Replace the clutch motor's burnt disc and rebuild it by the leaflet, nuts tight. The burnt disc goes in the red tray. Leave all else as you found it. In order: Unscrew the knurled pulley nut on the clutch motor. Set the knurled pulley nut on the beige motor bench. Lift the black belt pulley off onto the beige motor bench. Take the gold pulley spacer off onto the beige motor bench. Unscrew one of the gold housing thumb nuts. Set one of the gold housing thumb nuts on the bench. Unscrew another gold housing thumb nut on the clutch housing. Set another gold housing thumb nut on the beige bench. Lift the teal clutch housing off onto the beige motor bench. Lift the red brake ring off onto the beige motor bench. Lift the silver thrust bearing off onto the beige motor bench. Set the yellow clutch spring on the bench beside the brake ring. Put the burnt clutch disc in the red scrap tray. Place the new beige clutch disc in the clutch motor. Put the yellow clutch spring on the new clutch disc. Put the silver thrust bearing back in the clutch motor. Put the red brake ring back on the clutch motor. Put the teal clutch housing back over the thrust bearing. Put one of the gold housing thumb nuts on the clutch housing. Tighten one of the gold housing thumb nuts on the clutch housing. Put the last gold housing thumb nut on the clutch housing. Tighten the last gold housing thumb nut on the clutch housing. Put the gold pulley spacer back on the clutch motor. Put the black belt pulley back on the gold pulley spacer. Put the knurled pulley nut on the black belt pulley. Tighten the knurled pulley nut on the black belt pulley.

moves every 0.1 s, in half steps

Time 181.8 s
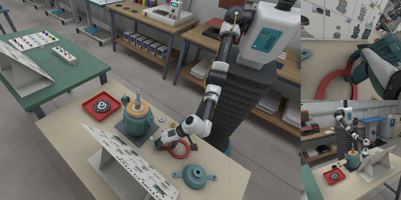C546 R536688348500600500400500497056t515512624i524582625m506582625r490540561l479540555e601621416

R504488503
R502468502r500501497l500500498
R498432502500502500500
R490394500500506502500
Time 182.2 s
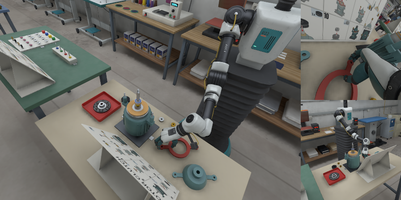C546 R536684348500600500400500497056t515512625i524582626m506582625r490541557l479540552e602623417

R479368505500514500500r500501499l500501499
R466356511500520500500
R453352517500526498500
R444356520502528498500
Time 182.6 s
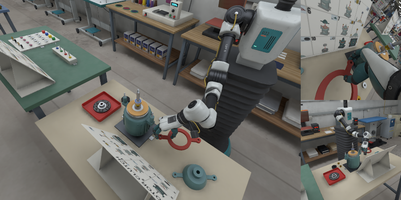C546 R530660349500600499400500508056t515512625i524582626m506582625r490542556l478541551e600620415

R437358525502528498500
R435362530502528500500
R429366538500528500500
R426370543500528500500
